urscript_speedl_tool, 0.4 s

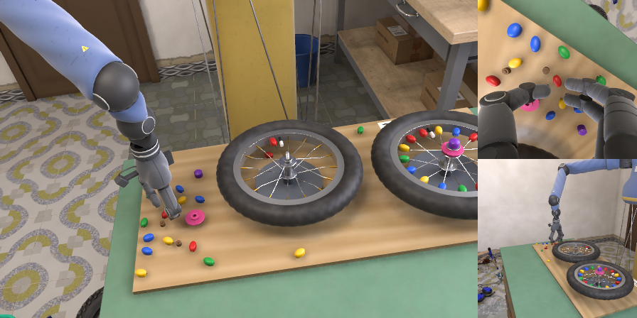R -262 750 677, 0 100 0, -54 0 84, 22, tips 0 -23 159, 15 21 160, -15 22 160. Camera 789, -8 67 74, 99 11 0

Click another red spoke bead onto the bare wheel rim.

speedl(in_tool([0.002, -0.002, 0.032, 0.00, 0.00, 0.01]), a=5)
rq_move(219)
set_thumb([0.000, 0.000, 0.000])
set_index([0.000, 0.000, 0.000])
set_middle([0.000, 0.000, 0.000])
